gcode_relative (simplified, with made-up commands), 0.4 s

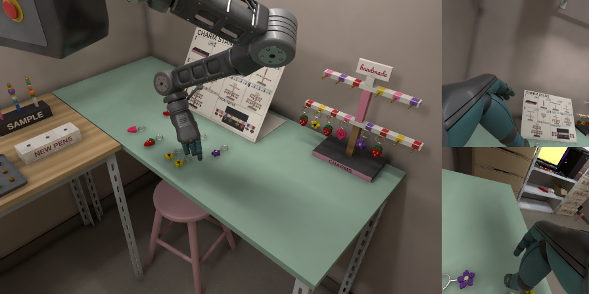R 184 -292 60, 18 -11 -98, -77 -63 -8, 23, tips 15 21 124, 15 73 125, 6 43 74, -10 40 66. L 242 254 328, 15 -84 -52, -92 7 -38, 96, tips 15 12 123, 21 -106 124, 4 -106 125, -13 -107 122. Base. Camera -551 -703 724, 72 33 -61, 41 -91 0

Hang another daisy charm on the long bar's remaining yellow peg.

T1 G91 G1 X-24.2 Y54.9 Z0.1 A5.3 B8.6 C0.9 S23.2
